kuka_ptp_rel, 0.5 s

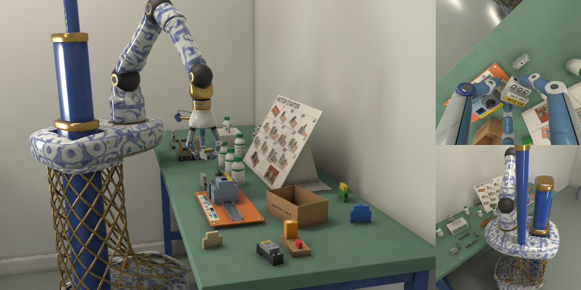R joints 89 38 -9 99 10 45 -92, 11 -475 133, 2 1 -100, 98 -21 2, 42, tips 0 -23 147, 27 14 145, -29 15 147. Torso joints 548. Base. Camera -998 -1524 516, 70 68 -24, 69 -72 -2

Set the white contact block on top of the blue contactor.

PTP_REL {A1 8.84, A2 12.73, A3 8.74, A4 -27.57, A5 -7.33, A6 14.36, A7 -35.97}
GRIP(26.8)
SET_torso({t1 -1.2})
